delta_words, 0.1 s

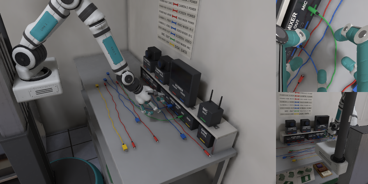R 99 639 872, 63 76 13, -77 62 11, 71, tips 0 -44 147, 42 -13 147, 26 35 147, -26 35 146, -42 -13 147. Base. Camera 755, 0 53 85, 100 0 0

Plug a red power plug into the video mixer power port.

R left 26 up 9 away 21 tipaway 2 cw 7 tipleft 6t500500500i500500500m500500500r500500500l499500500
